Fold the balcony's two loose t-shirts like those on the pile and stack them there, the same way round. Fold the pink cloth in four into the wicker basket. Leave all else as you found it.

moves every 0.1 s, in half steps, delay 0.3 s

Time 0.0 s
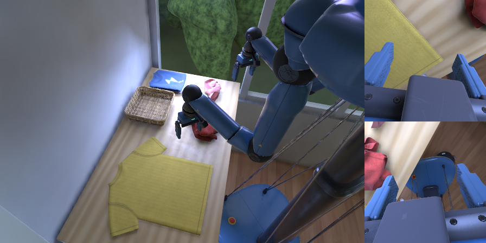C548 R584700509500600500590500543094e638667456 L512715424500600500590500543094e573678378

hold
R491496504502496501500
R476492513502490504500
R458488523506484506500
R441486532507478507500
R431482535508474510500
R429480536510472511500
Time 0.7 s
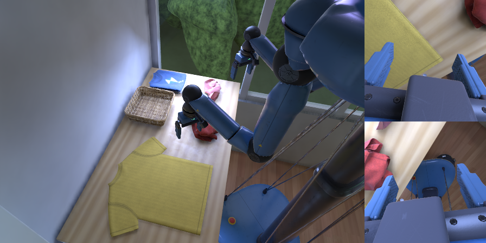C548 R580699511498600501588501547094e637666457 L512715424500600500590500543094e573678378

R430480537510472511500
R430480537510474511500
R430480537510474511500
R430480537510474511500
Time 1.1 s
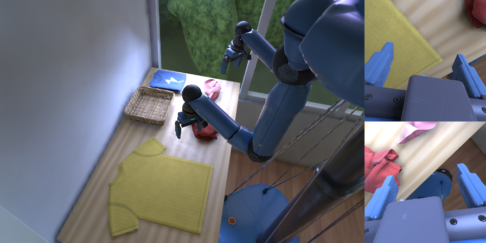C548 R565696519491599507577503564094e629660462 L512716425500600500590500543094e573678378

R429480536510472511500
R429478536510472511500
R429478536510474511500
R429480536510474511500
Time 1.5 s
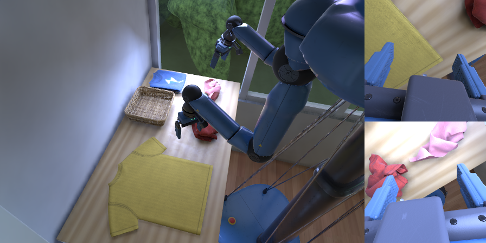C548 R550692527481598511562503579094e621651468 L512716425500600500590500543094e573678378

R439482531508476510500
R455484524507482507500
R473490514504490505500
R490496505
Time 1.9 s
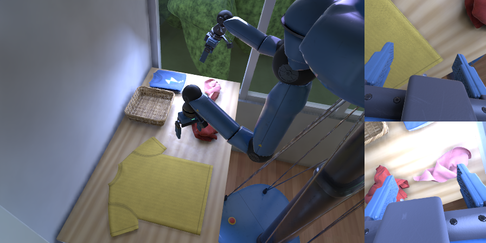C548 R533687536471595512542501591094e610634476 L512716425500600500590500543094e573678378

hold
hold
R504500498
R514504492500496500500
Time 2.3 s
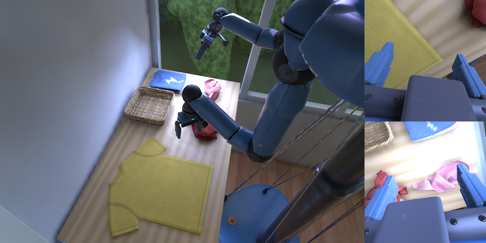C548 R529686538469594513538500592094e608629478 L512716425500600500590500543094e573678378

R530508486499494497500
R549514478499492494500
R563516470499488494500
R568518466499488494500
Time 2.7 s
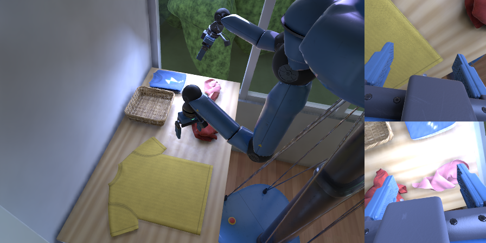C548 R532687536469594512536500593094e611635476 L512716425500600500590500543094e573678378

R568520466499488494500
R567522468499488494500
R567522468497488493500
R565522467498486492500
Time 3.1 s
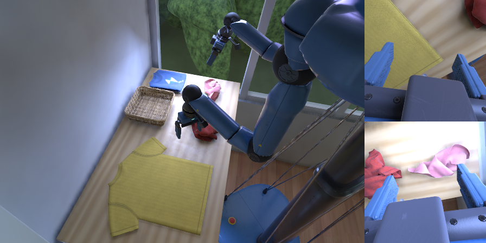C548 R545690530472595509529499596094e618646472 L512716425500600500590500543094e573678378

R567524468500486493500
R567524468499488494500
R567524468497488493500
R567524468498488492500
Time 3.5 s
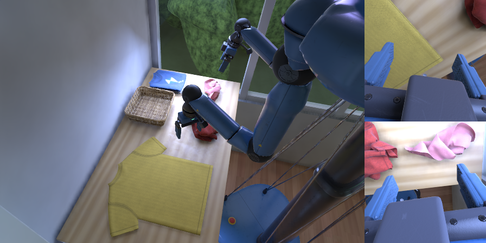C548 R559695523475597506519499598094e628657466 L512716425500600500590500543094e573678378

R565524467498488492500
R564524469499486494500
R564524469499486494500
R565526467499484494500
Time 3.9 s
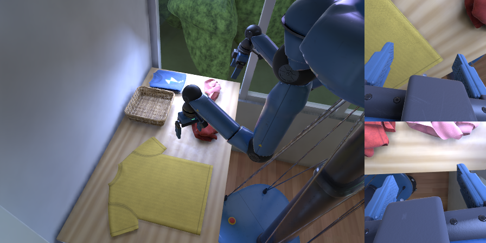C548 R576701515480598502509499600094e639667457 L512716425500600500590500543094e573678378

R565528467499482494500
R564528469500482493500
R564528469501482494500
R564528469500480496500
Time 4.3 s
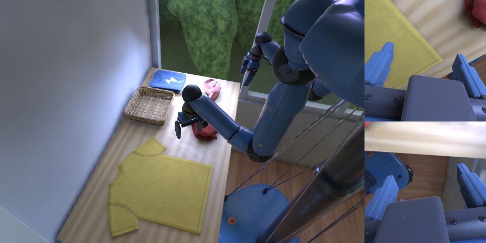C548 R590707508484599500496500600094e649673449 L512716425500600500590500543094e573678378

R564528469500480496500
R562530468501480494500
R561530469501482494500
R550524476500486496500
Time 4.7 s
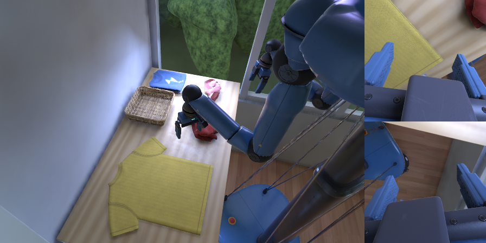C548 R603712502487599498483499599094e656676443 L512716425500600500590500543094e573678378

R534518483499490497500
R517510492499494497500
hold
hold
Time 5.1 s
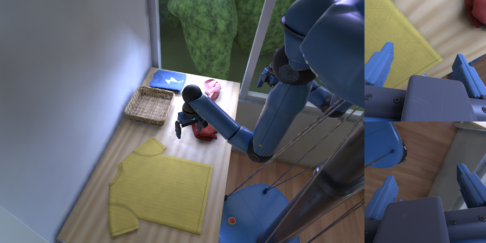C548 R615718496491600498471500596094e663678433 L512715424500600500590500543094e573678378

hold
hold
B499502499
B496507497
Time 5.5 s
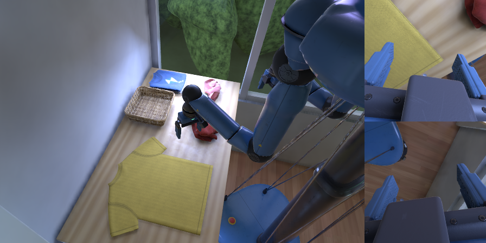C548 R616719495492600497470500595094e664678432 L512716425500600500590500543094e573678378

B492514494
B489521492
B486528489
B483534486
